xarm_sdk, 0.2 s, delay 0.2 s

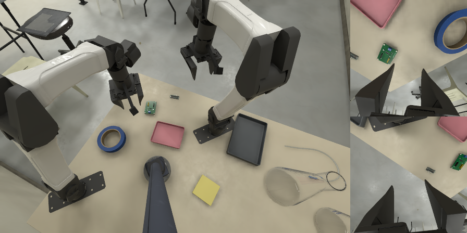R 242 -306 165, 4 2 -100, 1 100 2, 75. L 270 2 96, 10 1 -99, 14 99 2, 66. Camera -102 -26 626, 42 -19 -89, -41 -91 0
right.set_servo_cartesian([241.8, -306.2, 165.2, 178.9, 2.2, 179.3])
right.set_gripper_position(850)
left.set_servo_cartesian([270.3, 1.7, 96.3, 178.6, 5.7, 171.9])
left.set_gripper_position(747)

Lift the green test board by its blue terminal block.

right.set_servo_cartesian([241.8, -306.1, 165.2, 178.9, 2.2, 179.4])
left.set_servo_cartesian([261.3, -30.9, 75.7, 178.5, 24.3, 157.8])
left.set_gripper_position(316)
